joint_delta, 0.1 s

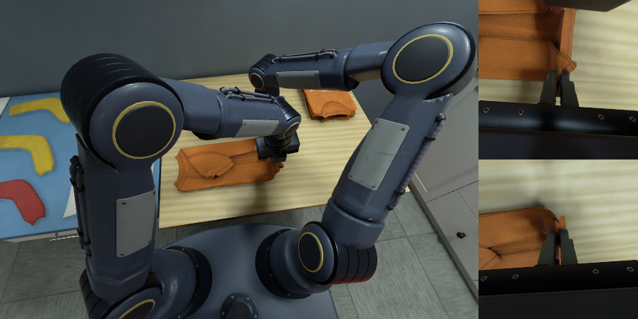R joints 5 36 24 98 -42 68 -140, 461 -170 88, -5 -12 -99, 0 -99 12, 6. L joints -55 48 -2 94 -15 45 64, 348 -169 88, 10 -12 -99, 0 -99 12, 5. Torso joints 458. Base. Camera 39 -11 655, 49 -7 -87, -15 -99 0

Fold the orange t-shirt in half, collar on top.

R451506502476500547534499 L520444504546503488481501
